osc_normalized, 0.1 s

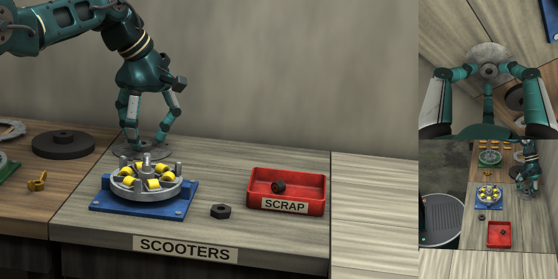R 541 -398 28, 0 1 -100, -21 98 1, 45, tips 0 -31 152, 27 15 152, -27 15 153. Base. Camera -639 -407 489, 93 -9 -37, -8 -100 5

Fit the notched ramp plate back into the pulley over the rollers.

[-0.003, 0.000, -0.004, 0.000, 0.000, 0.000, 0.39, 0.000, 0.000, 0.000, 0.000, 0.000, 0.000, 0.000, 0.000, 0.000, 0.000, 0.000, 0.000]
